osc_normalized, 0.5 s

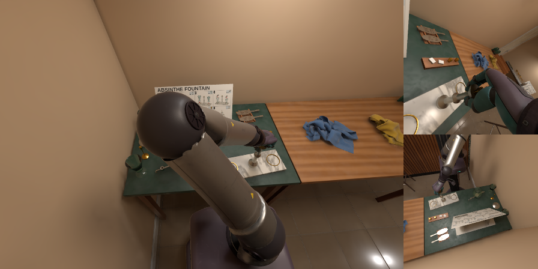R 392 -149 178, -8 -19 -98, 60 -79 11, 10, tips 15 32 124, 24 58 125, 6 57 125, -10 43 56, -22 42 51. Base. Camera 16 148 796, 61 -5 -79, -8 -100 0

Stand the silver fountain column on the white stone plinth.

[-0.002, -0.001, -0.011, 0.000, 0.000, 0.000, 0.52, -0.013, -0.178, 0.046, 0.014, 0.121, 0.023, 0.007, 0.110, 0.033, 0.000, -0.004, 0.007, 0.000, 0.000, 0.000, 0.000, 0.000, 0.000]
